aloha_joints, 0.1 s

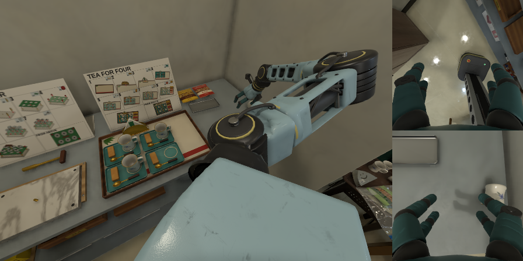R joints 70 134 -105 82 118 -41 72, 94 -761 910, 28 -27 -92, -70 -71 0, 71, tips 18 -44 131, 19 44 131, -19 44 131, -19 -44 131. L joints 58 88 -44 130 -82 101 -35, 346 330 1032, 0 0 -100, 22 -98 0, 112, tips 19 66 131, 19 -66 131, -19 -66 131, -19 66 131. Torso joints 701. Base. Head -67 49. Camera 82 -73 1399, 26 -60 -75, -92 -40 0
[1.004, 1.541, -0.774, 2.265, -1.432, 1.755, -0.616, 1.00, 0.019, 0.066, 0.131, 0.019, -0.066, 0.131, -0.019, -0.066, 0.131, -0.019, 0.066, 0.131, 1.214, 2.331, -1.835, 1.435, 2.063, -0.719, 1.249, 0.64, 0.018, -0.044, 0.131, 0.019, 0.044, 0.131, -0.019, 0.044, 0.131, -0.019, -0.044, 0.131, 0.701, 0.000, 0.000, 0.000, -1.162, 0.852]

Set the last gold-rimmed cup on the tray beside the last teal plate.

[1.005, 1.540, -0.774, 2.265, -1.433, 1.756, -0.616, 1.00, 0.019, 0.066, 0.131, 0.019, -0.066, 0.131, -0.019, -0.066, 0.131, -0.019, 0.066, 0.131, 1.363, 2.339, -1.938, 1.265, 2.098, -0.625, 1.179, 0.64, 0.018, -0.044, 0.131, 0.019, 0.044, 0.131, -0.019, 0.044, 0.131, -0.019, -0.044, 0.131, 0.701, 0.000, 0.000, 0.000, -1.161, 0.852]
